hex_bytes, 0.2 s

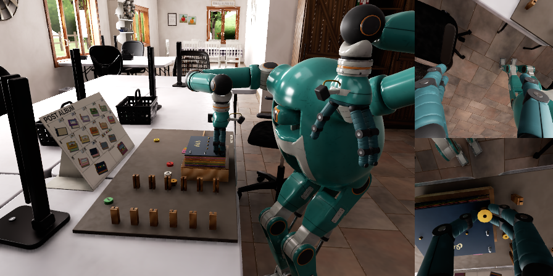R 52 403 951, 1 100 0, -14 0 -99, 16, tips 0 -17 145, 12 15 147, -12 16 146. L 282 222 555, 0 100 0, -35 0 94, 126, tips 0 75 145, 12 -74 147, -12 -74 147. Base. Camera 1275, 0 35 94, 100 -1 0

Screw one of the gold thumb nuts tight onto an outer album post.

80E7FB80B7F87FCD91FDB800800800800800800800800800800800800800800800000800800800800800800800800800800800800
